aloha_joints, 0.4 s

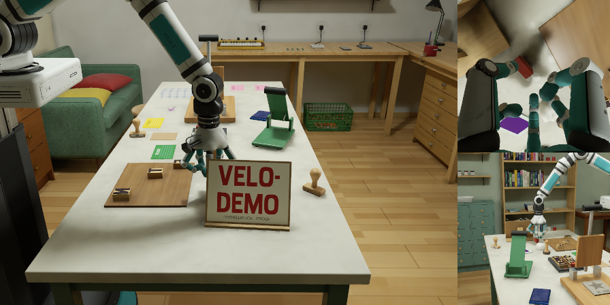R joints 13 52 92 0 36 -106, 617 -124 59, 0 0 -100, -7 100 0, 44, tips 0 -54 147, 25 -8 109, 11 15 146, -10 14 146, -25 -8 108. Torso joints 766. Base. Camera 688 -1095 558, -2 91 -40, 100 2 0
[0.220, 0.912, 1.610, 0.000, 0.620, -1.856, 0.28, 0.000, -0.054, 0.147, 0.025, -0.008, 0.109, 0.011, 0.015, 0.146, -0.010, 0.014, 0.146, -0.025, -0.008, 0.108, 0.766, 0.000, 0.000, 0.000]

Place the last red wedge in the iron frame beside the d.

[0.233, 0.924, 1.601, -0.001, 0.619, -1.903, 0.28, 0.000, -0.054, 0.147, 0.026, -0.008, 0.109, 0.011, 0.015, 0.146, -0.010, 0.015, 0.146, -0.025, -0.008, 0.108, 0.766, 0.000, 0.000, 0.000]
